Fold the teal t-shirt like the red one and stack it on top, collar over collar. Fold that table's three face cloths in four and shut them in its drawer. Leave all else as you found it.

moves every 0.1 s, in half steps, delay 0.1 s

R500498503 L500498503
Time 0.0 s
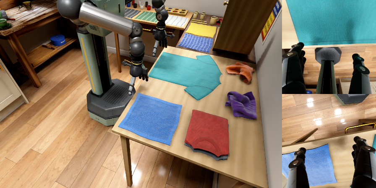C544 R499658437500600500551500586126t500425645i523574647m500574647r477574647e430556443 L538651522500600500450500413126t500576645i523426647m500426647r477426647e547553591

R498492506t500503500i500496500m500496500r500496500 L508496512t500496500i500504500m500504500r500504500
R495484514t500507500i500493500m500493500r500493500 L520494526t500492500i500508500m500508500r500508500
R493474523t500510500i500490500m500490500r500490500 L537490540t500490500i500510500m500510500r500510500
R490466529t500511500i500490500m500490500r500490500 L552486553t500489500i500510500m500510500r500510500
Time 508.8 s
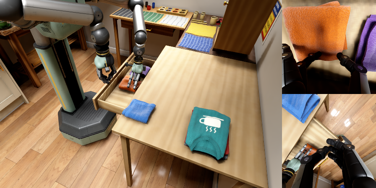C544 R460638426500600500407500463000t500492644i523503646m500506648r477502646e399539394 L500695488495599489540512591041t500531645i523399631m500472646r477397629e497590562

Lm500498500
L498502501
L498504501
Lm500498500
hold
Lm500497501
hold
Lt500499501m500499501
L497502499t500495500m500504500
L497504497
L496504495t500495500m500504500
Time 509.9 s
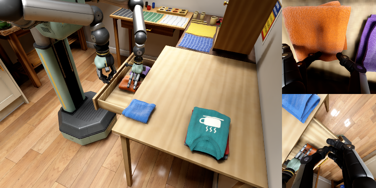C544 R460638426500600500407500463000t500492644i523503646m500506648r477502646e399539394 L499695488495599489540512591039t500529645i523399631m500472646r477397629e497590562

L496504495t500495500m500504500
L496504495t500495500m500504500
L496502495t500495500m500504501
L496502495t500495500m500504501
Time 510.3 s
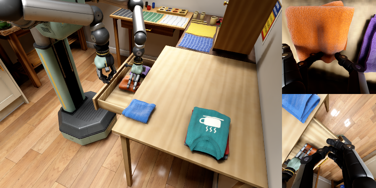C544 R460638426500600500407500463000t500492644i523503646m500506648r477502646e399539394 L499695487495599489540512591030t500525645i523399631m500477646r477397629e497590561

L496504495t500495500m500504501
L494504496t500495500m500504500
L494504496t500495500m500505500
L496504495t500495500
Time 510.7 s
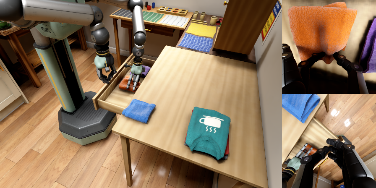C544 R460638426500600500407500463000t500492644i523503646m500506648r477502646e399539394 L498695486495599488540513591020t500520645i523399631m500482646r477397629e496591560

L496504495t500495500m500504501
L494504496t500497500m500504501
L494504496t500499499m500504500
L494504496m500505500
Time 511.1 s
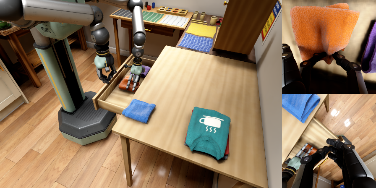C544 R460638426500600500407500463000t500492644i523503646m500506648r477502646e399539394 L498695484495599488540513591016t500519646i523399631m500486647r477397629e496591559

L496504495m500505500
Lm500505500
Lt500498499m500505500
Lt500490497i500500499m500512495r500503502
Lt500481492i500503502m500524487r500506505
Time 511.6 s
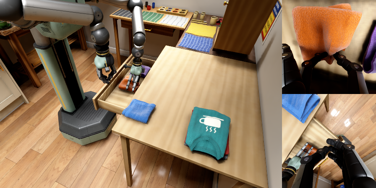C544 R460638426500600500407500463000t500492644i523503646m500506648r477502646e399539394 L498695483495599488540513591015t500522646i523399631m500489647r477397629e496591558

Lt500474488i500506505m500533479r500506505
Li500506504m500531481r500506505
L497504503t500477490i500504503r500506505
Li500503502r500507505
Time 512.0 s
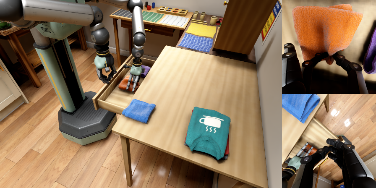C544 R460638426500600500407500463000t500492644i523503646m500506648r477502646e399539394 L497695483495599488540513591009t500518644i523407637m500491645r477403634e496591558

Li500501501r500507504
Lr500507504
L499502503r500507504
L497492503r500507504
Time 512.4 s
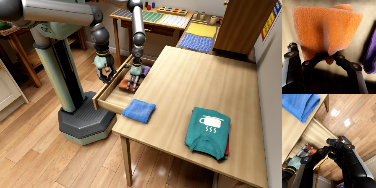C544 R460638426500600500407500463000t500492644i523503646m500506648r477502646e399539394 L497695483495599488540513591009t500518644i523412640m500491646r477411639e496591558

L496480502502498499500r500506503
L494468501r500506503
L492456497i500501500r500505503
L492452497500498500500
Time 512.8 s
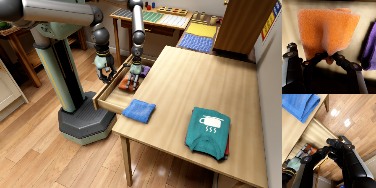C544 R460638426500600500407500463000t500492644i523503646m500506648r477502646e399539394 L497692483495599489540512591009t500518644i523411640m500491646r477418643e496589558

L488452497501496502500i500501500
L487454495501496502500i500504502
L484454494498496501500i500506503
L484454494498494501500i500506503
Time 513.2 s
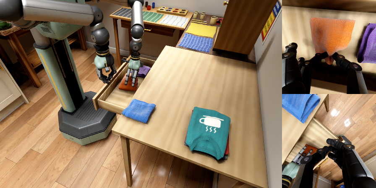C544 R460638426500600500407500463000t500492644i523503646m500506648r477502646e399539394 L494681482495599489537512592009t500518644i523413641m500491646r477422645e497584558

L484456494i500505503
L482454493501496502500i500505502
L484454494501494502500e500470491
L487454495i500502501e500458491
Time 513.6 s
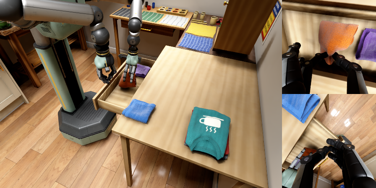C544 R460638426500600500407500463000t500492644i523503646m500506648r477502646e399539394 L491672480495599488534513593009t500517644i523420644m500491646r477422645e498580558

Re505502502 L488454497498496501500i500501500e500454496
L488452498499492503500e499454498
L491452500499490503500e497450499
L493454499499490503500e497462499
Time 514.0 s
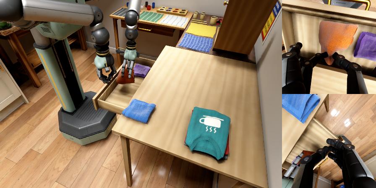C544 R460638426500600500407500463000t500492644i523503646m500506648r477502646e399539394 L488662479494599487530514594009t500517644i523423645m500491646r477422645e498570558

L494452501501490502500e498472501
L494452501499490503500e496466502
L494452501499490503500e494456501
L494452501501490502500e494462501
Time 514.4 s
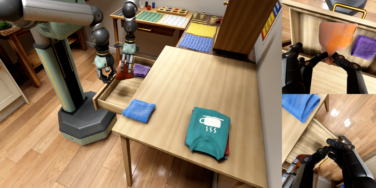C544 R460638426500600500407500463000t500492644i523503646m500506648r477502646e399539394 L487652478494599486522515596008t500517644i523423645m500491646r477422645e497562558

L496452500501490502500e495472504
L496454500499490503500e495476504
L496452502499490503500e493466505
L494450502499492503500e490458502
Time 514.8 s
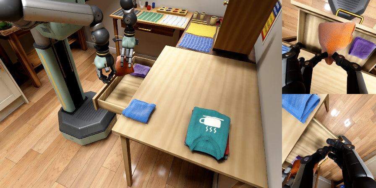C544 R460638426500600500407500463000t500492644i523503646m500506648r477502646e399539394 L486641477493599486515515598008t500517644i523423645m500491646r477422645e496554559

L496452502501492502500e490464502
L496452502501492502500e492472501
L496454500499492503500e493478503
L498462501498494501500e493478503
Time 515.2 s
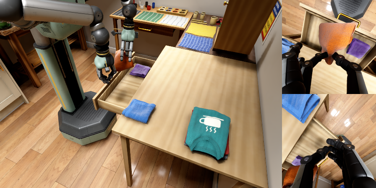C544 R460638426500600500407500463000t500492644i523503646m500506648r477502646e399539394 L486632477493599485510515598008t500517644i523423645m500491646r477422645e494546561

L499476503500496500500e494482501
L499486503e495486498
L499496503500498500500
hold
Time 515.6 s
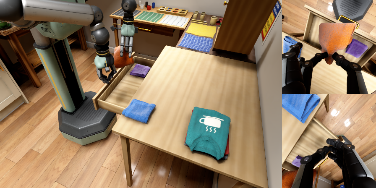C544 R460638426500600500407500463000t500492644i523503646m500506648r477502646e399539394 L486625477493599485506516599008t500517644i523423645m500491646r477422645e492542561

hold
hold
hold
hold
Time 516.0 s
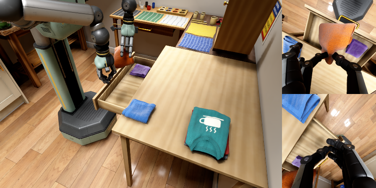C544 R460638426500600500407500463000t500492644i523503646m500506648r477502646e399539394 L486625477493599484505516599008t500517644i523423645m500491646r477422645e492542562

hold
hold
hold
hold
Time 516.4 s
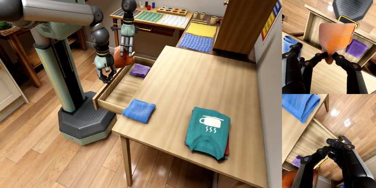C544 R460638426500600500407500463000t500492644i523503646m500506648r477502646e399539394 L486625477493599484505516599008t500517644i523423645m500491646r477422645e492542562

hold
hold
L507498501500492500500
L518498501499484503500
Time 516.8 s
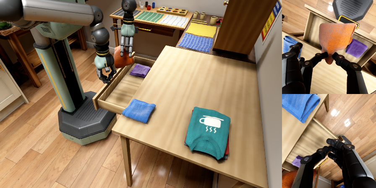C544 R460638426500600500407500463000t500492644i523503646m500506648r477502646e399539394 L486625477493599484505516599008t500517644i523423645m500491646r477422645e492542562

L528498499500478504500
L534500498500474504500
L538502497500470504500
L538502497499468503500
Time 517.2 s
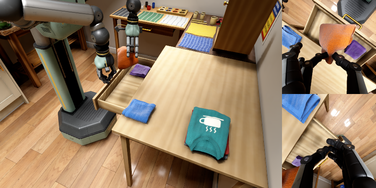C544 R460638426500600500407500463000t500492644i523503646m500506648r477502646e399539394 L492626476493598483487516598007t500517644i523423645m500492645r477422645e493543562

L538500497499470503500
L540500496499470503500
L541502493500470504500
L541504493500470504500m500530481
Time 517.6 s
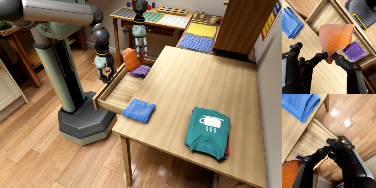C544 R460638426500600500407500463000t500492644i523503646m500506648r477502646e399539394 L501626475495598481464516592006t500516644i523423645m500492645r477422645e494546561

L543504492499470503500
L544506492499470503500
L544508492497470503500e500510485
L547510493498470505500
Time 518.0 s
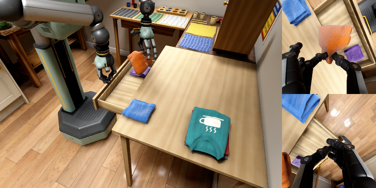C544 R460638426500600500407500463000t500492644i523503646m500506648r477502646e399539394 L510627473496598480447515583006t500516644i523423645m500492645r477422645e494549559

L546512491498472505500
L545514489497472503500
L545516489499470503500
L544516490499472503500
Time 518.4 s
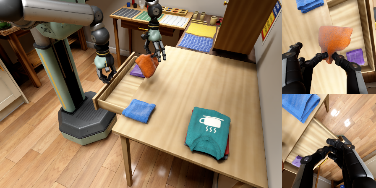C544 R460638426500600500407500463000t500492644i523503646m500506648r477502646e399539394 L522631470497597477428514568006t500516644i523423645m500492645r477422645e494552555

L534512492499478503500
L523508497498486501500
L511502500498492501500
L503500503
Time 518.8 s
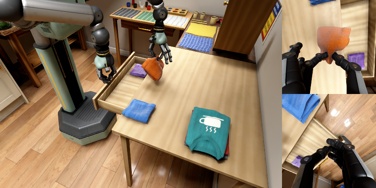C544 R460638425500600500407500463000t500492644i523503646m500506648r477502646e399539394 L529633468498597476419513557006t500516644i523423645m500492645r477422645e494555550

hold
hold
hold
hold
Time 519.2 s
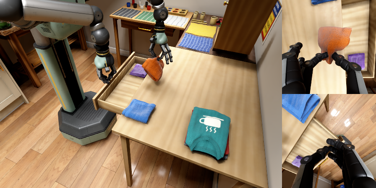C544 R460638426500600500407500463000t500492644i523503646m500506648r477502646e399539394 L529634468498597476418513556006t500516644i523423645m500492645r477422645e494555550

hold
hold
Lt500484493m500526485
Lt500502501m500497501
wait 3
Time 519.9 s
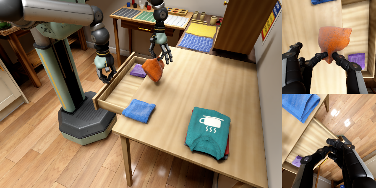C544 R460638426500600500407500463000t500492644i523503646m500506648r477502646e399539394 L529634468498597476418513556011t500518645i523423645m500489647r477422645e494555550

hold
hold
hold
hold
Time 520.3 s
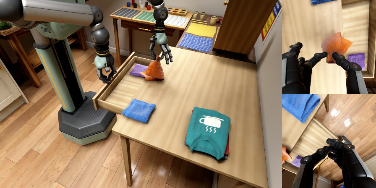C544 R460638426500600500407500463000t500492644i523503646m500506648r477502646e399539394 L529633468498597476418513556012t500518645i523423645m500488647r477422645e494555550

hold
hold
hold
hold
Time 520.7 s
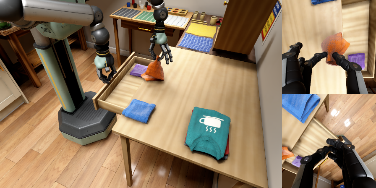C544 R460638426500600500407500463000t500492644i523503646m500506648r477502646e399539394 L529634468498597476418513556012t500518645i523423645m500488647r477422645e494555550

hold
hold
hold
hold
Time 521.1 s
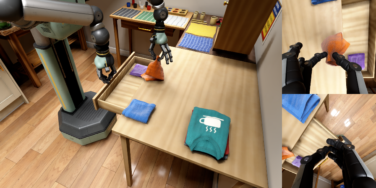C544 R460638426500600500407500463000t500492644i523503646m500506648r477502646e399539394 L529634468498597476418513556012t500518645i523423645m500488647r477422645e494555550

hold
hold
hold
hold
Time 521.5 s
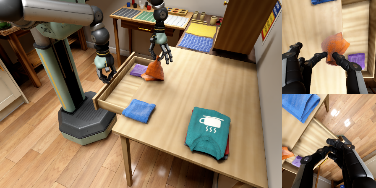C544 R460638426500600500407500463000t500492644i523503646m500506648r477502646e399539394 L529634468498597476418513556012t500518645i523423645m500488647r477422645e494555550

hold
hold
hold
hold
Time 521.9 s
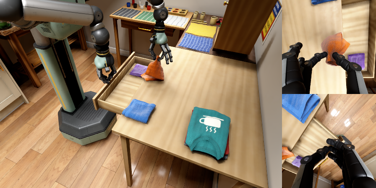C544 R460638426500600500407500463000t500492644i523503646m500506648r477502646e399539394 L529634468498597476418513556012t500518645i523423645m500488647r477422645e494555550

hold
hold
Lt500493500m500509496
hold
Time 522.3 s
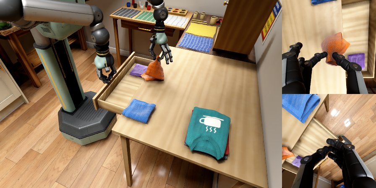C544 R460638426500600500407500463000t500492644i523503646m500506648r477502646e399539394 L529634468498597476418513556012t500518645i523423645m500488647r477422645e494555550

hold
hold
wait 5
L499488503
L499478503499500498500
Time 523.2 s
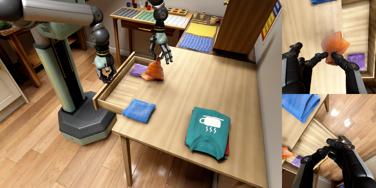C544 R460638426500600500407500463000t500492644i523503646m500506648r477502646e399539394 L529634468498597476418512556007t500515646i523423645m500490646r477422645e494555550

L499466503
L499458503498500496500
L499456503e490466498
L500458504499500498500e487460495
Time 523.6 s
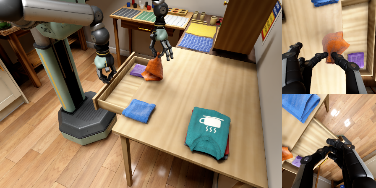C544 R460638426500600500407500463000t500492644i523503646m500506648r477502646e399539394 L529627468500597475418514556007t500515646i523423645m500490646r477422645e493552551

L502456504498500496500e489468494
L500458504
L500456504499500498500
L502458504499500498500
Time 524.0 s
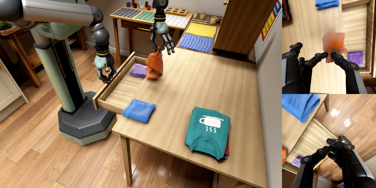C544 R460638426500600500407500463000t500492644i523503646m500506648r477502646e399539394 L530618468502597475419516556007t500515646i523423645m500490646r477422645e491545551

L501458502498500496500e489472494
L499458503e484466498
L499456503498498496500
L500458504
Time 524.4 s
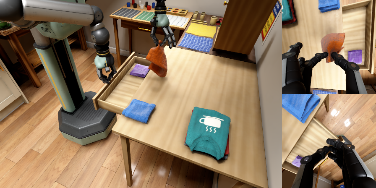C544 R460638426500600500407500463000t500492644i523503646m500506648r477502646e399539394 L530609468503597474419518556007t500515646i523423645m500490646r477422645e489538552

L500468504499500498500
L499478503
L499488503
hold
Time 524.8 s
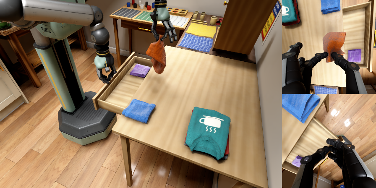C544 R460638426500600500407500463000t500492644i523503646m500506648r477502646e399539394 L531602468505596473419519555007t500515646i523423645m500490646r477422645e487535551

hold
hold
hold
hold
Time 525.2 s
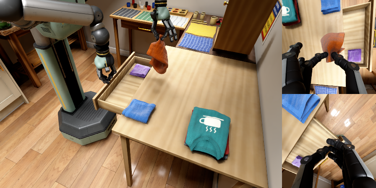C544 R460638426500600500407500463000t500492644i523503646m500506648r477502646e399539394 L531602468505596474419519555007t500515646i523423645m500490646r477422645e487535551

L498498505
hold
hold
hold
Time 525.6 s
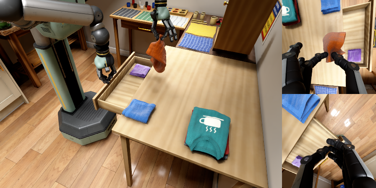C544 R460638426500600500407500463000t500492644i523503646m500506648r477502646e399539394 L531602469505596474419519555007t500515646i523423645m500490646r477422645e487534551

hold
hold
hold
hold
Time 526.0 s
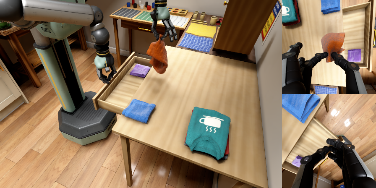C544 R460638426500600500407500463000t500492644i523503646m500506648r477502646e399539394 L531602469505596474419519555007t500515646i523423645m500490646r477422645e487534551

hold
hold
hold
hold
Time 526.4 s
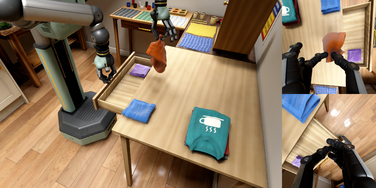C544 R460638426500600500407500463000t500492644i523503646m500506648r477502646e399539394 L531602469505596474419519555007t500515646i523423645m500490646r477422645e487534551

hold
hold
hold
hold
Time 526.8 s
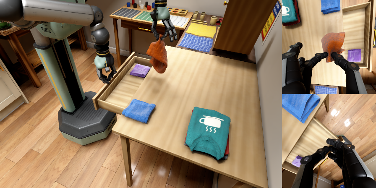C544 R460638426500600500407500463000t500492644i523503646m500506648r477502646e399539394 L531602469505596474419519555007t500515646i523423645m500490646r477422645e487534551

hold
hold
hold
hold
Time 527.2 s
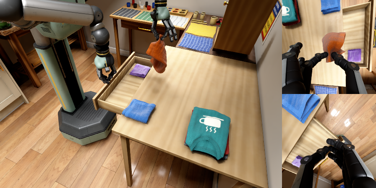C544 R460638426500600500407500463000t500492644i523503646m500506648r477502646e399539394 L531602469505596474419519555007t500515646i523423645m500490646r477422645e487534551

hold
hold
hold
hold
